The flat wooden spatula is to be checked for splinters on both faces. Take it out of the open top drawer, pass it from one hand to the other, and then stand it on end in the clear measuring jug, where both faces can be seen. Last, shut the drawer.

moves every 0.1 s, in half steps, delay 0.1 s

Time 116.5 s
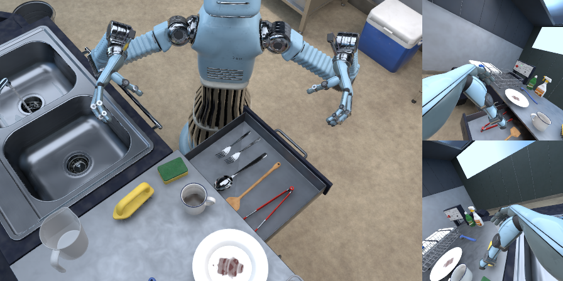C558 R439754443567549444436499424108t516523626i525655627m507655627r489656622l472656603e405797525 L595762451420551468467508594108t516477626i525345627m507345627r489344622l472344603e640812523

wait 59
Lr500510503l500502501
Lr499542502l502525514
Li501500500r500576481l506568510
Lr502578455l509588478
Lr502549454l506567448
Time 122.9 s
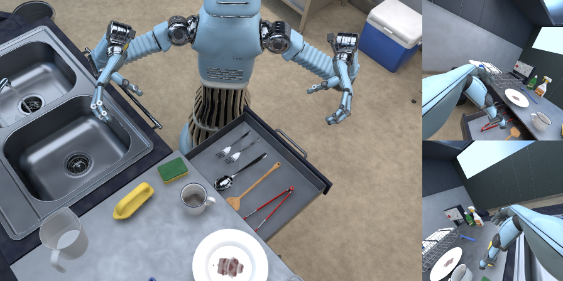C558 R439754443567549444436499424108t516523626i525655627m507655627r489656622l472656603e405797525 L595762451420551468467508594108t516477626i525345627m507345627r488405616l475392619e640812523

Ll503529452
Lr501503491l500503477
Lr501501497l502501495
Lr501501497l501500497
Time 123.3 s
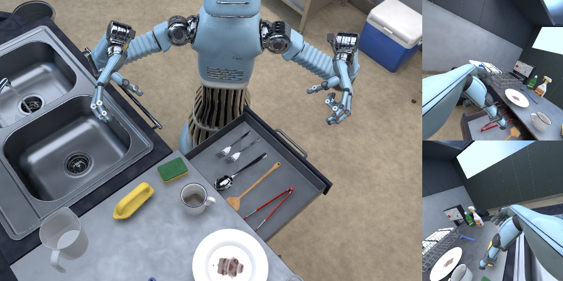C558 R439754443567549444436499424108t516523626i525655627m507655627r489656622l472656603e405797525 L595762451420551468467508594108t516477627i526345627m507345627r490436577l479439566e640812523

Lr500501497
Rr500499500 Lr500501497
Rr499485504l500493505 Lr500500497l500499498
Rr499436494l503458517
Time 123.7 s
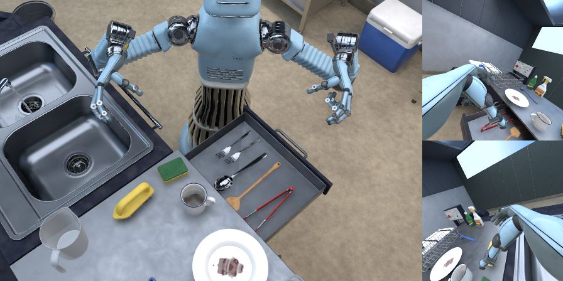C558 R439754443567549444436499424108t516523626i525655627m507655627r489655623l472656603e405797525 L595762451420551468467508594108t516477626i526345627m507345627r491437574l480440564e640812523

Ri501500500r501414465l508419500
Rr502431451l508416462 Ll501500500
Rr502469461l504448448
Rl501484461
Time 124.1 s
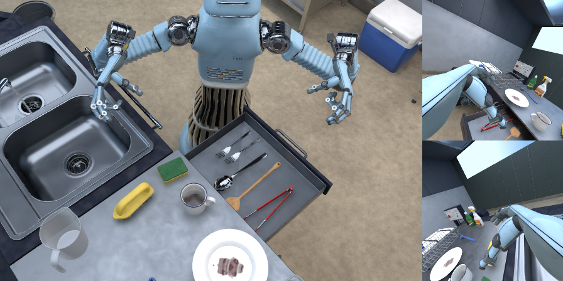C558 R439754443567549444436500424108t516523626i526655627m507655627r489567586l479565591e405797525 L595762451420551468467508594108t516477626i526345627m507345627r491437573l480439562e640812523

Rr501499496l500499485
Rr501499497l501500495
Rl501500496
Rr500499497
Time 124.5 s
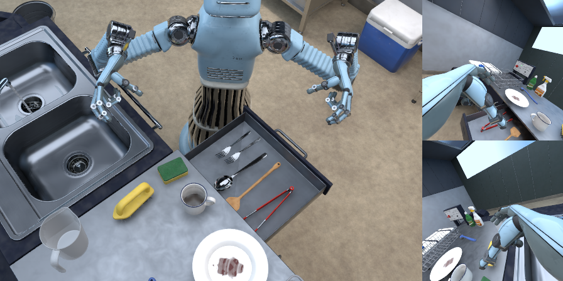C558 R439754443567549444436499424108t516523626i526655627m507655627r490564576l479560565e405797525 L595762451420551468467508594108t516477626i526345627m507345627r491437573l480439562e640812523

Rr500499497l501500498 Lt500499500i500501500m500501500
Rr500499497 L494510492504498498500t500492502i500512500m500512500
L483524481508496496500t500490502
Rr500500498 L471540469514494493500t500489500i500512500m500512500
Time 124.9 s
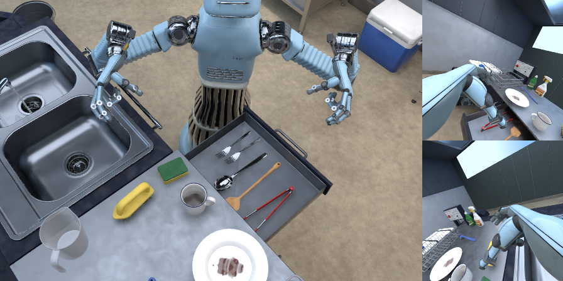C558 R439754443567549444436499424108t516523626i526655627m507655627r491563573l479560562e405797525 L595764450421553468466506594105t516473627i526352628m506351627r491437573l480439562e641811523

L460554460518492491500t500490499i500512500m500512500
L456562458520492489500t500489499i500512500m500512500
L454568460521492485500t500493500i500512500m500512500
L450570462521492483500i500512500m500512500
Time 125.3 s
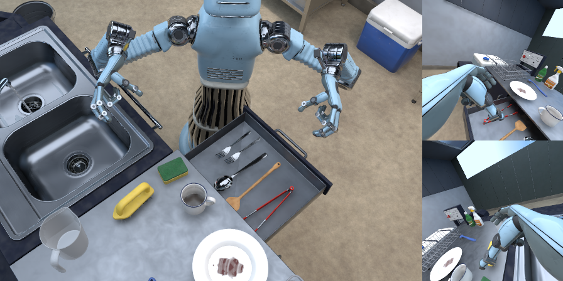C558 R439754443566549444435499424108t516523626i526655627m507655627r491563572l479560562e405797525 L586777441427562472461495592078t516462630i526367627m506367627r491437573l480439562e643804519

L449570464519492483500t500495499i500512500m500512500e498454456
L449572468519490481500t500492500i500512500m500512500e488456442
L449574472519490477500t500488500i500510500m500511500e477462431
L447572474517492475500t500488500i500505500m500505500e461478419
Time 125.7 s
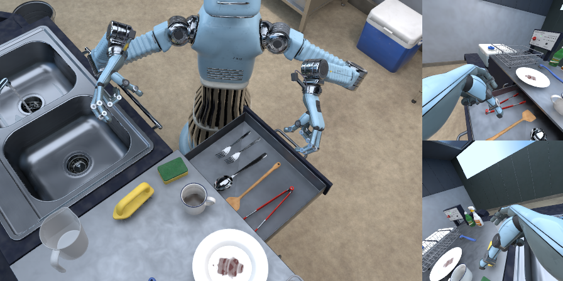C558 R439754443566549443435499424108t516523626i526655627m507655627r491563572l479560562e405797525 L575794433438576479454487588056t516454628i526382627m506381627r491437573l480439562e640794507

L445572474517492475500t500488499i500503500m500503500e442498410
L441570476517492475500t500488499e430506409
L437568478515492473500t500499500i500503500m500503500r499500498e427490413
L435564481513492471500t500496500i499506499m500505499r500500496l500500497e427472419
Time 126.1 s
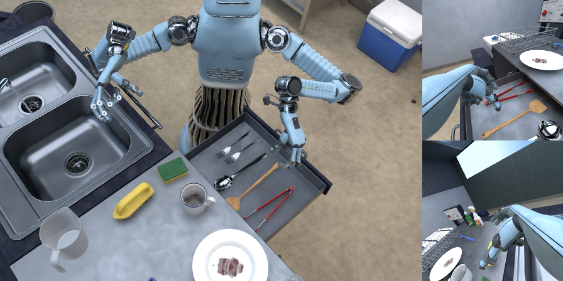C558 R439754443566549444435500424108t516523626i526655627m507655627r491563572l479560562e405797525 L563811427455588487446484583036t516439627i526386627m506386627r491437573l480439562e627794486

L437560482513492471500i500501500m500501500r500500499l500501500e419466425
L445552484511492476500t500492499i500502499m500502499r500500497l501500498e421470437
L455542486507494482500t500500499i500498501m500498501r500500501l501500502e434478455
L472526493506498488500t500499499i500498500m500498500e457488474
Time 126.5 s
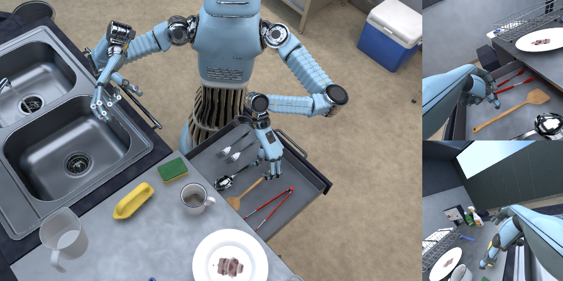C558 R439755443566549443435500424108t516523626i526655627m507655627r491563572l479560562e405797525 L551824423474596493438489578030t516435627i526389627m506389627r491437570l480439561e610787472

L490508498t500501500e482494491
L500500502500500500500
R500498502
L500500500
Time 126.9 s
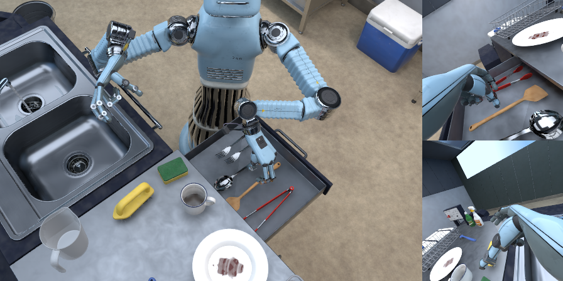C558 R439754443567549444436499424108t516523626i526655627m507655627r491563572l479560562e405797525 L549826423478597494437490577032t516435627i525387627m506387627r491437571l480439562e608787471

hold
hold
R502500500
hold
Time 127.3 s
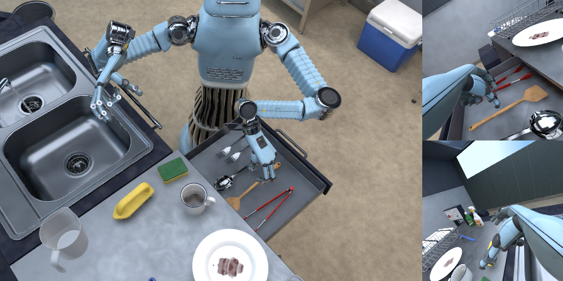C558 R439754443567549444436500424108t516523626i526655627m507655627r491563572l479560562e405797525 L549826422478597494437490577032t516436627i525387627m506387627r491437571l480439562e608787471

hold
hold
hold
hold
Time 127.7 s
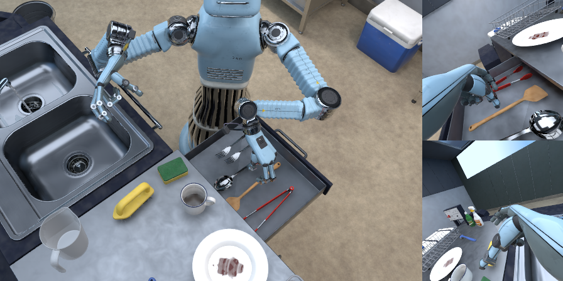C558 R439754443567549444436500424108t516523626i526655627m507655627r491563572l479560562e405797525 L549826422478597494437490577032t516436627i525387627m506387627r491437571l480439562e608787471

L498520498502498492500e486494493
L494542494503496484500e469490483
L492558492505494480500e457490480
L492566492507494478500e451490478
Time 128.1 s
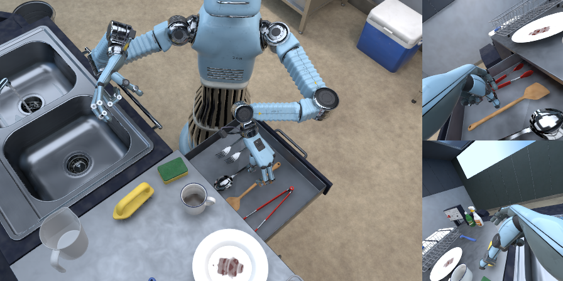C558 R439754443567549444435500424108t516523626i526655627m507655627r491563572l479560562e405797525 L548833422486599496435494575032t516436627i526387627m506387627r491437571l480439562e602785468

L496562494503496484500e459494484
L500554496502498492500e474496491
R500498502 L500540498e486498497
L500530502e494502498
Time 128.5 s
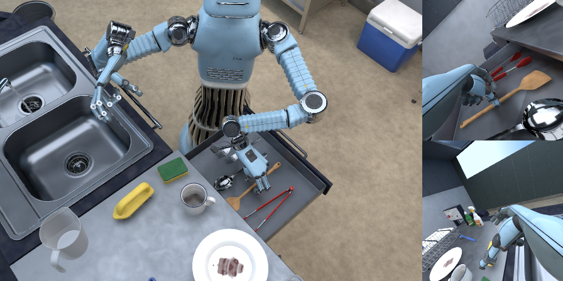C558 R439754443567549444435500424108t516523626i526655627m507655627r491563572l479560562e405797525 L548846420497600499432498573032t516436627i525387627m506387627r491437571l480439562e595784465

L502524502
L500518500
L500510500
hold
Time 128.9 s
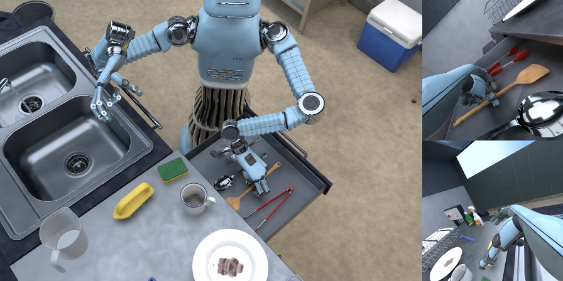C558 R439754443567549444436500424108t516523626i526655627m507655627r491563572l479560562e405797525 L548851420496600499432498573032t516436627i525387627m506387627r491437571l480439562e595786465

hold
R502500500 Li500499501m501499501
hold
hold
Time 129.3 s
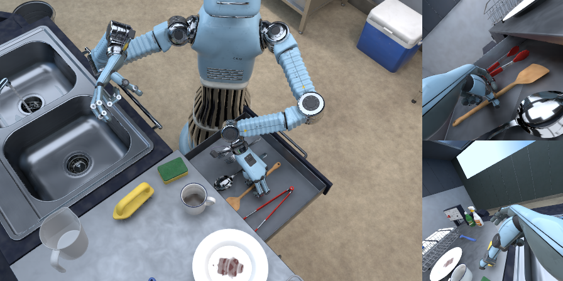C558 R439754443567549444436500424108t516523626i526655627m507655627r491563572l479560562e405797525 L548851420496600499432499573032t516436627i525387627m507387627r491437571l480439562e595786465

L500510502t500495501i500505500m500505500
L500516502
L500516502t500496500
Lt500495500i500505501m500504501
